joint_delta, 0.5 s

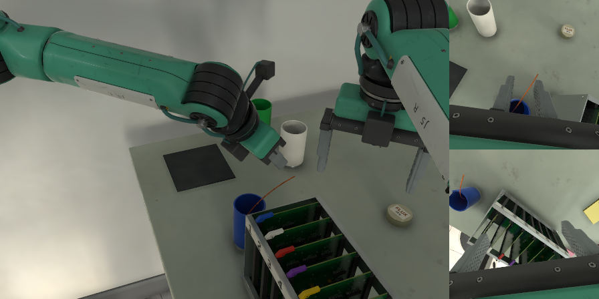R joints 132 75 -115 104 -77 102 -152, 497 -484 270, 0 0 -100, 0 -100 0, 110. L joints 99 -18 -95 71 -111 66 -116, 584 -329 189, 50 -32 -80, -53 -85 1, 30. Torso joints 567. Camera 3 -470 658, 74 29 -61, 37 -93 0

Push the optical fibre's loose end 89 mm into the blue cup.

R500500500499500500500500 L553521543538540544500500
